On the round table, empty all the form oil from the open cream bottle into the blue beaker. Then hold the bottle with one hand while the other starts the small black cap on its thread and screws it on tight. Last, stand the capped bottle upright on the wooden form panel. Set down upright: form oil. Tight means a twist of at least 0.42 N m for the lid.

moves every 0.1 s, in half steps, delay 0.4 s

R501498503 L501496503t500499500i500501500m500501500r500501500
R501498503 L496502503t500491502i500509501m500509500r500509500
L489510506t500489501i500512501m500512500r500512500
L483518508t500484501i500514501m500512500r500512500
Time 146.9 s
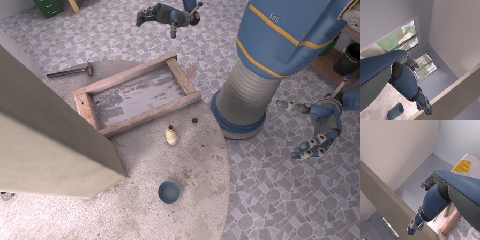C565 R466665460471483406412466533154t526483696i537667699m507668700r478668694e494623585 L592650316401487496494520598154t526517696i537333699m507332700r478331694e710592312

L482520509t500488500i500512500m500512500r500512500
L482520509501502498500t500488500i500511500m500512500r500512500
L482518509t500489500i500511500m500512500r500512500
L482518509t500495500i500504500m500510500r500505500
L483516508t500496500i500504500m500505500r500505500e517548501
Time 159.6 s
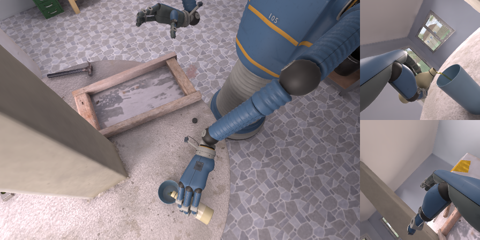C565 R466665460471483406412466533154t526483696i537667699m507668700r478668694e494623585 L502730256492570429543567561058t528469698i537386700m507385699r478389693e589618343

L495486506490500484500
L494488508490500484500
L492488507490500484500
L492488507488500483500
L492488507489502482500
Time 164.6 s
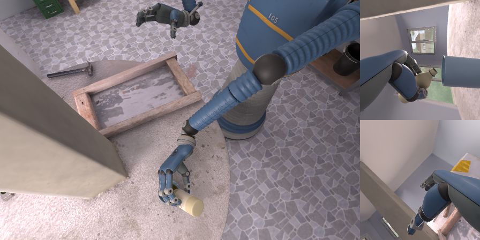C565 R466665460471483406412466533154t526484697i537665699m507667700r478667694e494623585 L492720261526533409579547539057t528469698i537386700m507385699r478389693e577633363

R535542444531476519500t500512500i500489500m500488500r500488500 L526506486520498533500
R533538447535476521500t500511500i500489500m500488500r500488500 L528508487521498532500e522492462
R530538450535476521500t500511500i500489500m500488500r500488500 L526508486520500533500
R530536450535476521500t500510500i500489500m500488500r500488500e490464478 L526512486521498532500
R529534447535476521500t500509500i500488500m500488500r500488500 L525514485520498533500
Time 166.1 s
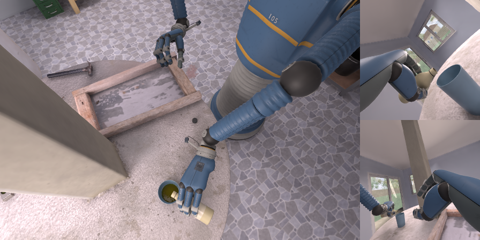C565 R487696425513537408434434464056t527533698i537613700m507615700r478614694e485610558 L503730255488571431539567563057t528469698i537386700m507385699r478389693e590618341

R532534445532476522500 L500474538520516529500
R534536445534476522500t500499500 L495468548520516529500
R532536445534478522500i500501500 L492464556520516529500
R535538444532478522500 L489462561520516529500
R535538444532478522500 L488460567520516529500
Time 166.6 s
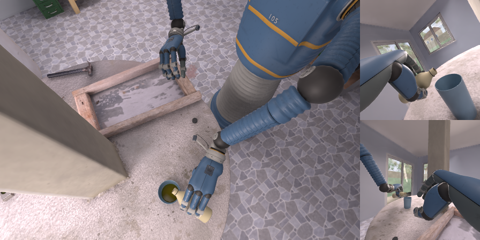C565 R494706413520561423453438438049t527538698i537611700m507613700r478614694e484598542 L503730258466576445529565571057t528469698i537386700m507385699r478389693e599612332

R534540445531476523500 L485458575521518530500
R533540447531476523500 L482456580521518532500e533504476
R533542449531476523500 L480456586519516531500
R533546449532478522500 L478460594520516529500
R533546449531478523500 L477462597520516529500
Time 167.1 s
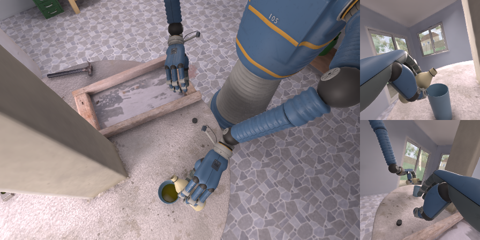C565 R500715403522579443473449418051t527537698i537613700m507613700r478614694e488588520 L500723270445573459524560576057t528469698i537386700m507385699r478389693e608606325

R530548450529478522500 L476462599518518528500
R532550451529476522500 L475466601518516528500
R533556453529478522500 L475468601516516527500
R534570450527478522500 L472472602517516525500
R534582450524482520500 L475476596515514525500
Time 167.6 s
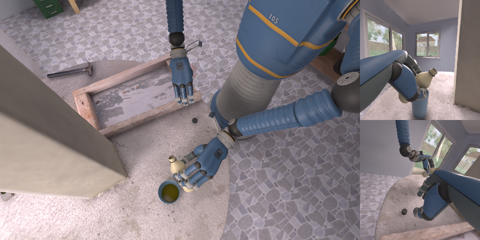C565 R507728391516595471500471404051t527537698i537613700m507613700r478614694e497581495 L494713291424562479520553583057t528469698i537386700m507385699r478389693e614605321

R531586457516486514500 L478482585513512519500
R524578467509492509500e535576430 L483486569510510516500
R516556481e509568467 L486486549506508511500
R510536489e497552488 L490492535503506508500
R504516497495502502500e496534494 L495494520
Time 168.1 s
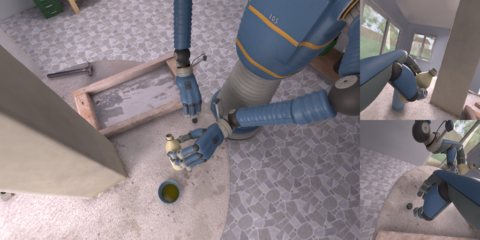C565 R514743381504600496520496402051t527537698i537613700m507613700r478614694e510585470 L488706313412547495519546587057t528469698i537386700m507385699r478389693e614608321

Re496522498 L500494509501502503500
hold
L502496501
hold
R504498506
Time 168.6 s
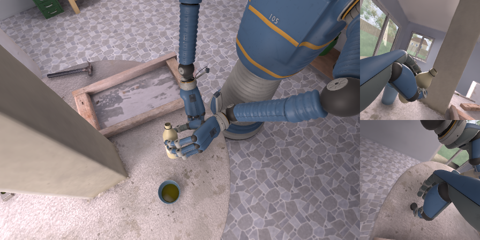C565 R517756376500600502524501403051t527537698i537613700m507613700r478614694e515595460 L485704323408540501520543588057t528469698i537386700m507385699r478389693e611612322

hold
hold
hold
hold
hold
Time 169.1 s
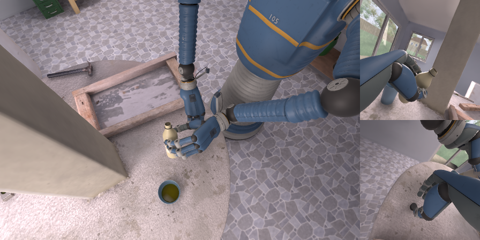C565 R517756375500600500523500403051t527537698i537613700m507613700r478614694e513596462 L485704323408539502520543588057t528469698i537386700m507385699r478389693e612612322

hold
hold
hold
hold
hold
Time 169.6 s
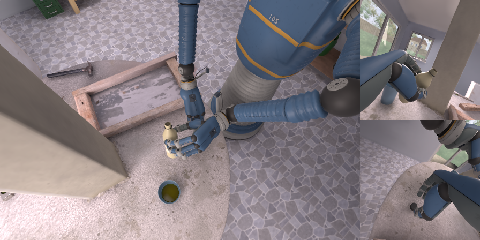C565 R517756375500600500523500403051t527537698i537613700m507613700r478614694e513596462 L485704323408539502520543588057t528469698i537386700m507385699r478389693e612612322

hold
hold
hold
hold
hold
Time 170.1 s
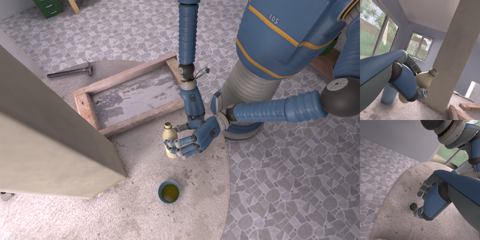C565 R517756375500600500523500403051t527537698i537613700m507613700r478614694e513596462 L485704323408539502520543588057t528469698i537386700m507385699r478389693e612612322

R504508506t500501501i500498500m500497500r500498500
R504524506t500504501i500495500m500494500r500495500
R503546508t500505500i500495500r500495500
R503560508t500503499i500498499m500499499
R504554506t500507498i500496499m500498499
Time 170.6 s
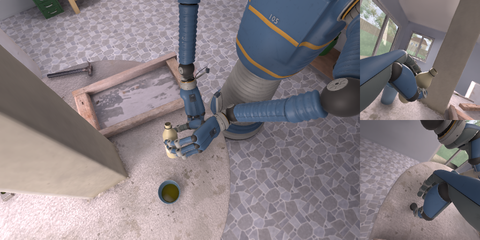C565 R517756375500600500523500403051t527537698i537613700m507613700r478614694e513596462 L485704323408539502520543588057t528469698i537386700m507385699r478389693e612612322

R502536505t500503500i500496500m500495500r500496500
R502516505i500497501m500496501r500495500
R502506505t500501501i500497501m500495500r500495500
Rt500503500i500495500m500494500r500495500
Rt500504500i500494500r500495500
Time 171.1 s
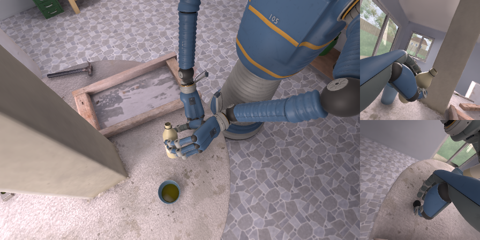C565 R517766376500600501523501403040t527542697i537607699m507608699r478608694e513605460 L485704323408540501520543588057t528469698i537386700m507385699r478389693e612612322

Rt500504500i500494500m500495500r500495500
Rt500499500i500499500m500494500r500495500
Rm500494500r500495500
Rt500504499i500496499m500500499r500494500
Rt500511498i500493499m500500499
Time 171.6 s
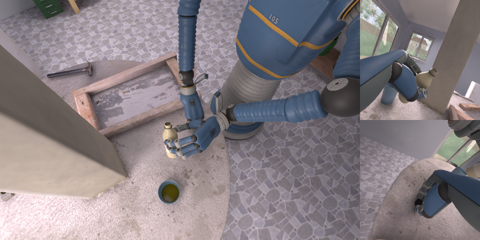C565 R517768376500600500523500403028t527546698i537601700m507599700r478601694e512607461 L485704323408539502520543588057t528469698i537386700m507385699r478389693e612612322

hold
Rt501511498i500493498m500498499
Rt501511498m500497499
hold
R502496505
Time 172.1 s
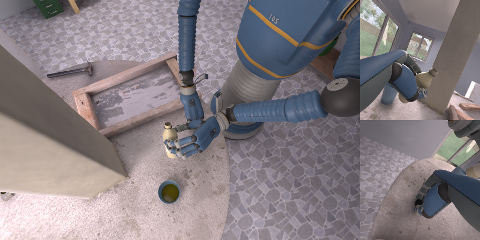C565 R517768376500600500523500403025t527546698i537598700m507596700r478592694e512607461 L485704323408539502520543588057t528469698i537386700m507385699r478389693e612612322

R502486505t501511497
R501472507i499492498e506484496
R500444509497500501500t501512497e500464504
R498420514495498502500e490444522
R493396519488496503500t501512497i500491497m500496498e475428548
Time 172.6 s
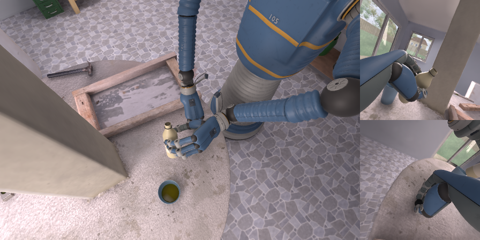C565 R517768376500600500523500403024t526547698i537598700m507596700r478592694e512607461 L485704323408539502520543588057t528469698i537386700m507385699r478389693e612612322

R490384526480494506500t502514497i500490497e473422558
R485378533473494505500
R484378534471492506500 L502496505
R485380537472490507500 L505498513
R482384538475488506500 L506502529500502500500
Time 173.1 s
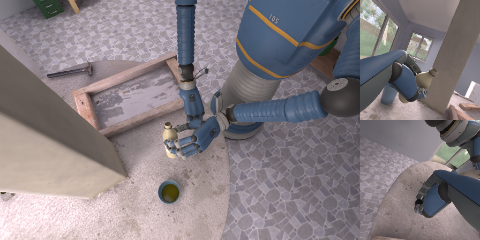C565 R516756377498600497525498403024t526548698i537598700m507596700r478592694e509598467 L485704323408539502520543588057t528469698i537386700m507385699r478389693e612612322

R475386544475490506500 L509508557497506501500
R470388546475490506500 L512516583496510503500
R466388548473490505500 L517522605494516504500e477542516
R465390547473490505500 L520526618493518506500e473550520
R463392547473490505500e475472601 L520526622492522507500e469550523
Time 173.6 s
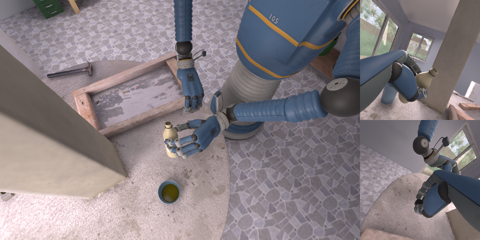C565 R510730382492597475530479407023t527548698i537598700m507595699r478592694e506577480 L485705325408539502520543588057t528469698i537386700m507385699r478389693e611612322

R461398546475490506500e483476594 L520526622494522508500e463548531
R464410540482492505500e493478576 L521526620494524508500
R471424535488496501500e501476554 L520524618494522508500
R481444522 L519522606495520506500
R487462514498500499500 L516520589496514505500
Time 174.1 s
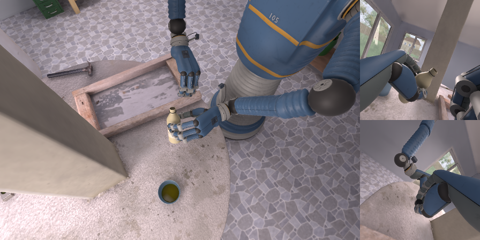C565 R502705390489589455539462416023t527548698i537598700m507595699r478592694e501565503 L488709347408537510528548583057t528469698i537386700m507385699r478389693e606619326

R495480506 L511512562
L507506541499506502500
L504500520
hold
L504496502
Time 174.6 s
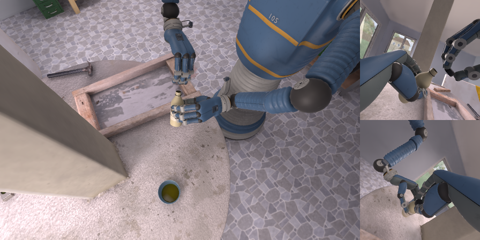C565 R496690397489584446542455421023t527548698i537598700m507595699r478592694e501558517 L492715372408533522537553576057t528469698i537386700m507385699r478389693e599628332

hold
hold
hold
hold
R504496502 L500498500
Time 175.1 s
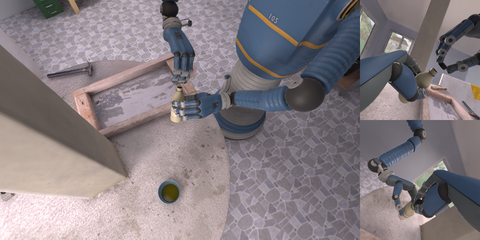C565 R495689397489584447542455421023t527548698i537598700m507595699r478592694e501558517 L493716377408533524539554575057t528469698i537386700m507385699r478389693e597630334

R506494501
hold
hold
hold
hold
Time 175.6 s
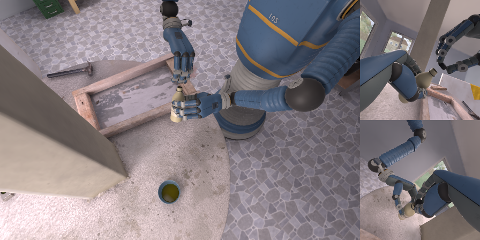C565 R495689397489584447542455421023t527548698i537598700m507595699r478592694e501558517 L493716377409533524539554575057t528469698i537386700m507385699r478389693e597630334

hold
hold
hold
hold
hold
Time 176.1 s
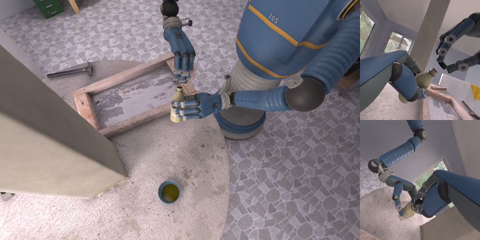C565 R496688397489584447542455421023t527548698i537598700m507595699r478592694e502557517 L493716377409533524539554575057t528469698i537386700m507385699r478389693e597630334

R500498496503500499500
R496500489505500498500
R497504483509500500500t501514496i499490497m501498499
R500510482510502502500
R504514482511504505500
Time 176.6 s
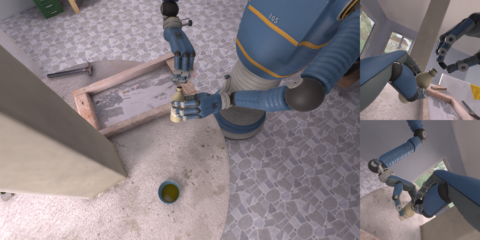C565 R496688397489584447542455421023t527548698i537598700m507595699r478592694e502557517 L493716377409533524539554575057t528469698i537386700m507385699r478389693e597630334

R506512483513504506500
R504510486511504505500
R503506488509504504500
R503506495
R502504496
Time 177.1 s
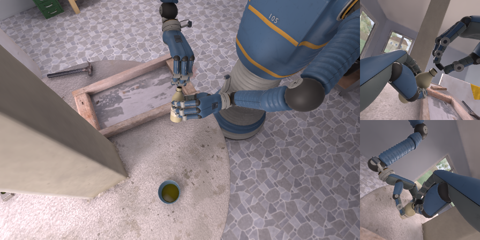C565 R495691394489587452542460418023t527548698i537598700m507596699r478592694e504556511 L493716377409533524539554575057t528469698i537386700m507385699r478389693e597630334

R501504503
R500502504
R499502506497498501500
R499502506496498500500
R499504506490496498500
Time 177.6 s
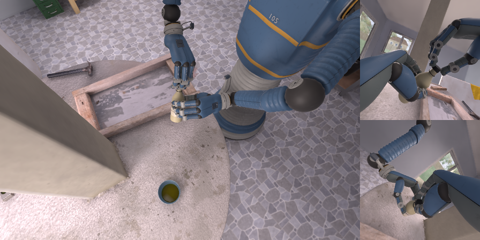C565 R495693392486590458540467415024t526548698i537598700m507596699r478592694e506555506 L493716377409533524539554575057t528469698i537386700m507385699r478389693e597630334

R500506504485496493500
R498508504484494492500
R497508501483496494500
R501506498
R504502497496500498500
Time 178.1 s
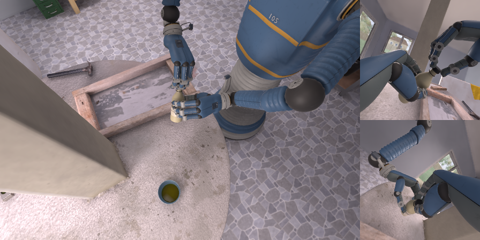C565 R494694392486588455542464416024t526548698i537598700m507596699r478592694e504557507 L493716377409533524539554575057t528469698i537386700m507385699r478389693e597630334

R505498498502500501500
R505496498
hold
R502498501
hold
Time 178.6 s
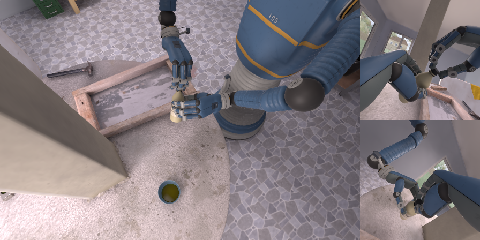C565 R494696392491584447542455422024t526548698i537598700m507596699r478592694e499564510 L493716377409533524539554575057t528469698i537386700m507385699r478389693e597630334

hold
hold
hold
hold
R503498499498516490500t503521494i499485495m500495498
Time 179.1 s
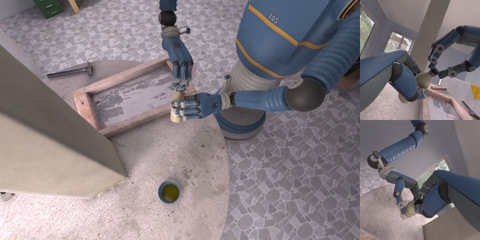C565 R494696391491585448542456421024t526548698i537598700m507596699r478592694e500564509 L493716377409533524539554575057t528469698i537386700m507385699r478389693e597630334

R504498497496534480500t503527492i499481494m500493498e477530527
R503498499494550471500t503528491i499481493e469540543
R504496500492554465500t503528491i499480493m501492497r500499500e471542539
R504498500492556465500
R505498498491558463500
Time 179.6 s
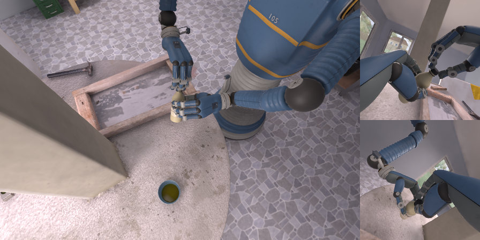C565 R494696391491585448542456421023t526548698i537598700m507596699r478592694e499564510 L493716377409533524539554575057t528469698i537386700m507385699r478389693e597630334

R504496495492562461500
R504498497493566459500 L503496499
R502498496492570456500
R502498496493576455500
R501498498491578454500e516504437
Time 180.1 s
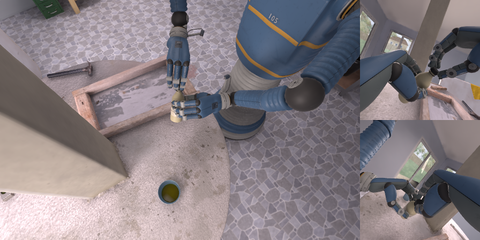C565 R494696391491585448493447415022t526549698i536598700m507596700r478591694e496568515 L493716378409533524539554575057t528468698i537386700m507385699r478389693e597630334

R503498499492582452500
R501498498492582452500
R501498498491584449500
R501498498491584447500e507518461
R501496498490586447500e497528472
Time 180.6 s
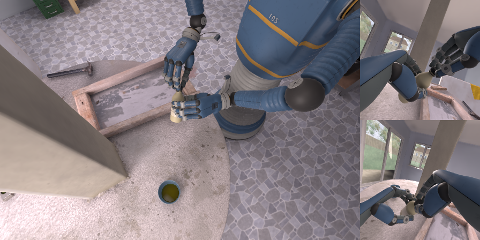C565 R494696391491584447434455440022t526549698i536598700m507596700r478591694e499567505 L493716377409533524539554575057t528469698i537386700m507385699r478389693e597630334

R501496498490588445500
R500498500490590445500e493534477
R500498500489594442500
R498498499489598439500
R498498499487600439500
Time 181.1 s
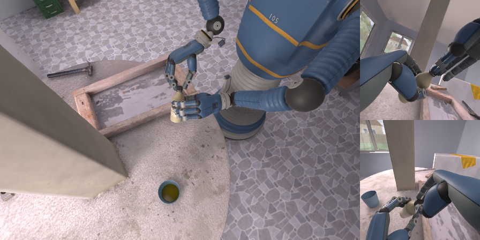C565 R494696391491584447401488498022t526549698i536598700m507596700r478591694e502568495 L493716377409533524539554575057t527469698i537386700m507385699r478389693e597630335

R497498501488600437500
R499498502487598439500
R498498504488600437500 Lt503469494
R499498502487600439500
R496498503487598439500
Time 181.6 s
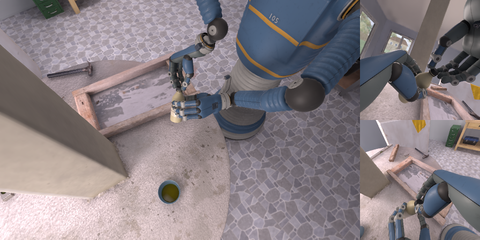C565 R493697391490585448430531564022t526549698i536598700m507596700r478591694e500575492 L493716377409533524539554575057t527469698i537386700m507385699r478389693e597630335

R498500504486596440500
R498500504487592443500
R498500504487586448500
R498498504490578451500
R498500504490572456500e472578555
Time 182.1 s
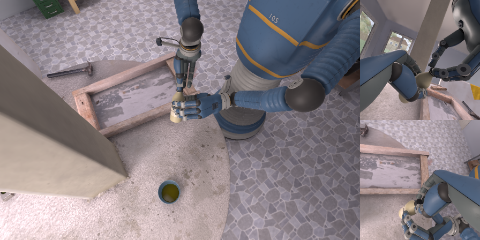C565 R494697391490585448513553584022t526549698i536598700m507596700r478591694e494587496 L493716377409533524539554575057t528469698i537386700m507385699r478389693e597630334

R501500503491568458500t506528492
R501500503492562461500
R499498502492556465500
R500498500492548470500t511528492m500488496
R502498501492538474500
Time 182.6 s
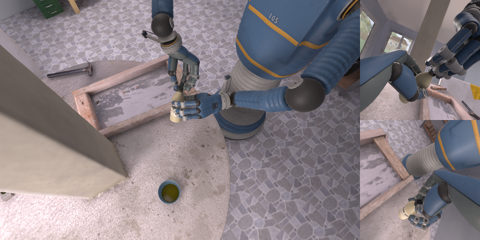C565 R494697391490585448578539549023t523549697i537597700m508597700r478591694e488599507 L493716377409533524539554575057t528469698i537386700m507385700r478389693e598629334

R502498501494524484500t514528492i499484494
hold
Rt504526492i500488496m501486494
Rt497521493m501486494
Lt499471493i500520496r500502500
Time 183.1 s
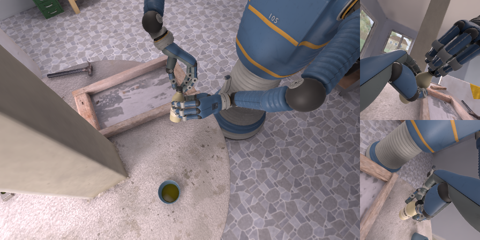C565 R494697391490585448598518510021t524549697i537593699m507599701r478591694e484608520 L493716377409533525539553575057t529468698i537385700m507385700r478390693e598629334

Rt495520493m501486494
hold
hold
Rt494520493m501485493
hold
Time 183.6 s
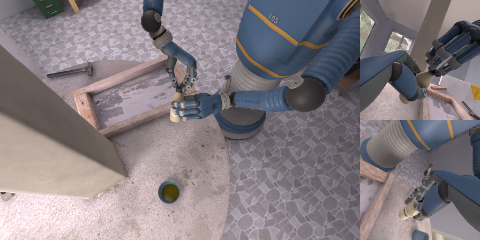C565 R494697392491584447599514505013t534555697i537589698m507598701r478591694e484609523 L493716377409533524539553575057t530468698i537385700m507385700r478390693e598629334

Lt498471494r500502500
Rt493520493i499492497
hold
hold
Rt492520493m502484493
